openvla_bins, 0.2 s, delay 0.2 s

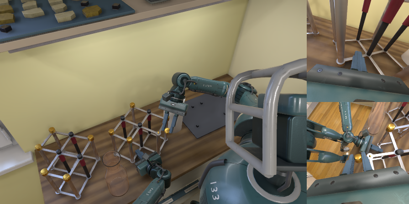R 59 112 891, -25 96 12, -91 -28 30, 23. L -73 241 1027, -54 -33 77, 82 -40 40, 0. Base. Camera 906, -1 -73 -69

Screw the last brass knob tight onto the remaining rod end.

123 125 127 113 143 161 39 128 128 128 128 128 128 0 128 128 128
